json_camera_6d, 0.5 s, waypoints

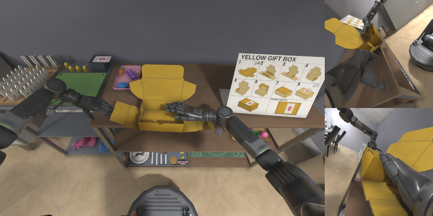R 79 73 677, -66 47 58, -72 -62 -31, 29, tips 53 104 75, 27 143 97, 4 153 102, -17 144 98, -40 124 83. L -306 48 657, 16 63 76, -99 9 13, 85, tips 15 3 124, 21 -97 126, 4 -96 126, -13 -98 122, -28 -98 106. Base. Head 0 49. Camera 1395, 0 -64 -77
{"right": {"position": [0.079, 0.073, 0.677], "rotation": [-0.212, 0.621, -0.755, -0.716, -0.624, -0.312], "gripper": 0.029, "thumb": [0.053, 0.104, 0.075], "index": [0.027, 0.143, 0.097], "middle": [0.004, 0.153, 0.102], "ring": [-0.017, 0.144, 0.098], "little": [-0.040, 0.124, 0.083]}, "left": {"position": [-0.306, 0.048, 0.657], "rotation": [-0.012, 0.769, -0.639, -0.988, 0.090, 0.127], "gripper": 0.085, "thumb": [0.015, 0.003, 0.124], "index": [0.021, -0.097, 0.126], "middle": [0.004, -0.096, 0.126], "ring": [-0.013, -0.098, 0.122], "little": [-0.028, -0.098, 0.106]}, "base": [0.000, 0.000, 0.000], "head": [0.006, 0.854]}

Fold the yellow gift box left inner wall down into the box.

{"right": {"position": [0.079, 0.082, 0.682], "rotation": [-0.217, 0.600, -0.770, -0.717, -0.634, -0.292], "gripper": 0.030, "thumb": [0.054, 0.103, 0.076], "index": [0.027, 0.143, 0.097], "middle": [0.004, 0.153, 0.102], "ring": [-0.017, 0.144, 0.098], "little": [-0.041, 0.119, 0.089]}, "left": {"position": [-0.227, 0.020, 0.623], "rotation": [-0.015, 0.770, -0.637, -0.922, 0.236, 0.308], "gripper": 0.084, "thumb": [0.015, 0.003, 0.124], "index": [0.021, -0.096, 0.126], "middle": [0.004, -0.096, 0.125], "ring": [-0.012, -0.098, 0.122], "little": [-0.028, -0.098, 0.105]}, "base": [0.000, 0.000, 0.000], "head": [0.004, 0.852]}
